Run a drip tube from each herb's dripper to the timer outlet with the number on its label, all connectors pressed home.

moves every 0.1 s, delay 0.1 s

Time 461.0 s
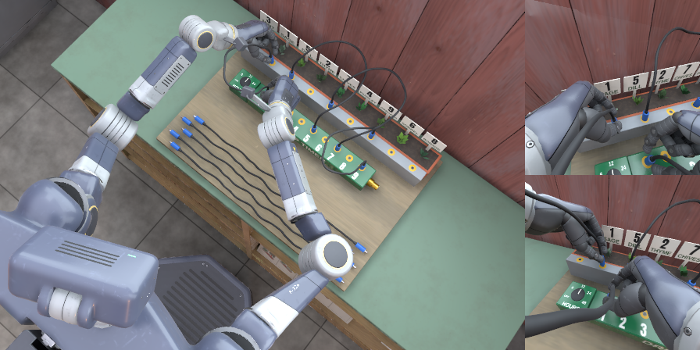C574 R509816402462584540563491577005t515532625i515561626m507543569r490540561l478540555e538779286 L511809423548584475442508419005t515467624i516439625m507456567r490460561l478460555e416794365

Rr500500503 Lm500500505r500500502
Rm500500502l501499503 L500499498r500500502
Rm500500502r500500502 Lm500500502r500500502l501500501
R500500498 L500499497m500500502r500500502l501500501
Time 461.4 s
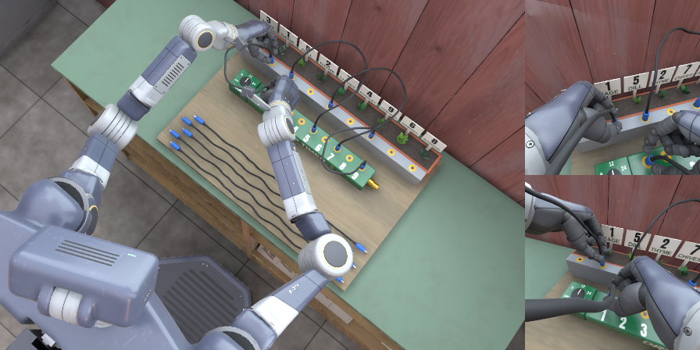C574 R509817402462584540563491577005t515532625i515561626m506543573r490540565l479538558e538779286 L511809423548584475442508419005t515468624i516439625m507456573r490460564l478461558e416794365

Rl500501501 Lr500500502
hold
hold
R500499498
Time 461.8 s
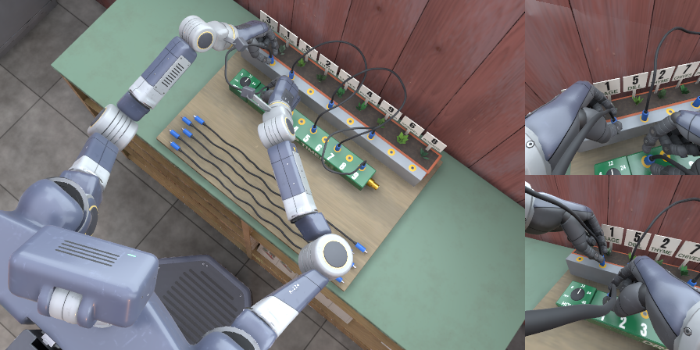C574 R509817402462584540563491577005t515532625i515561626m506544574r490540566l479539560e538779286 L511809423548584475442508419005t515468624i516439625m507456574r490460566l479461559e416794365

hold
R501499498 L499499500
R502499497t500503500i501496500 L498499502t500499500i500502500
R502499498t500505500i501493500 L498499502t500496500i500504500
Rt500505500i501493500
Rt500505500i501493499 Lt500496500i500504500
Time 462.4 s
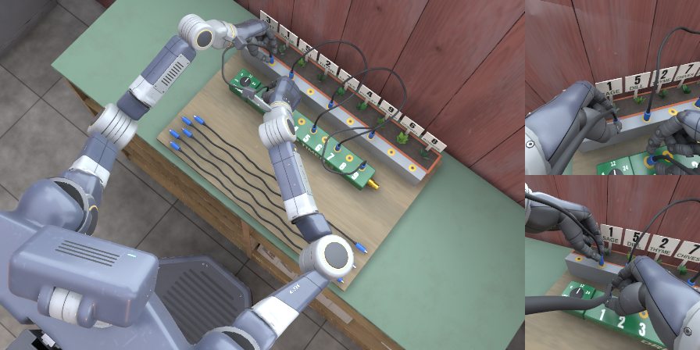C574 R509817402462584540563491577001t515535625i516558626m506544574r490540566l479539560e539779286 L510809424548584475442508419003t515467624i516440625m507456574r490460566l479461559e416794365

R500499498t500503499 Lt500496500i501504500
Rt501510497i502489496m500500497r500500497l500500498 Li501504500
Rt501511496i502488496 Lt500499500i500501500
Rm500500497r500500497l501500497 Lt501494498i501506498m500500499r500500499
